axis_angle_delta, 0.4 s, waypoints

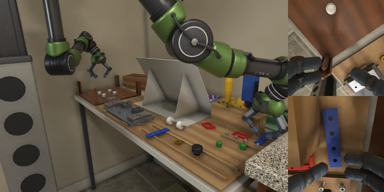R 547 -420 36, 0 5 -100, 14 -99 -5, 22, tips 0 -20 130, 12 19 131, -12 19 131. L 326 422 159, 0 0 -100, 75 -66 0, 40, tips 0 29 129, 12 -28 131, -12 -28 131. Base. Camera -106 -692 366, 53 80 -28, 82 -57 -5

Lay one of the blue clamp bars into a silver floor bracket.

right position: 0.0 0.1 -2.3; rotation: -0.99 0.14 -0.01 1.7; gripper: 2.2; thumb: 0.0 0.0 0.0; index: 0.0 0.0 0.0; middle: 0.0 0.0 0.0
left position: 0.0 0.0 0.0; gripper: 4.0; thumb: 0.0 0.0 0.0; index: 0.0 0.0 0.0; middle: 0.0 0.0 0.0
base: 0.0 0.0 0.0
